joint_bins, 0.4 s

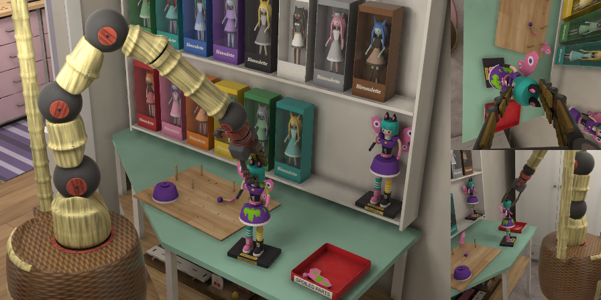R joints 16 -6 31 109 49 33 0, 574 -33 1098, 44 31 -84, 70 48 53, 59. Torso joints 253. Base. Camera -323 -1654 2064, 40 81 -44, 90 -44 -1

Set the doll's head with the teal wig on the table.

128 127 126 129 125 130 132 107 128 128 128 128
